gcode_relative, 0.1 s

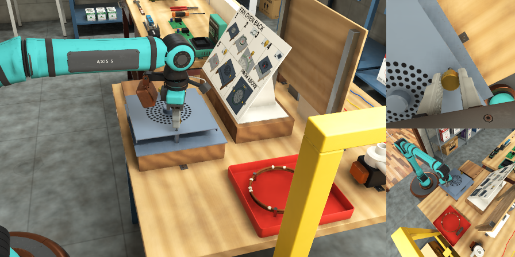R 639 -246 1002, 0 0 -100, -74 -68 0, 24. Camera 26 -944 1649, 57 58 -59, 73 -68 3

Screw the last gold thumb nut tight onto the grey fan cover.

G91 G1 X0.1 Y-0.1 Z-4.3 A0.0 B0.0 C-1.0 S0.5
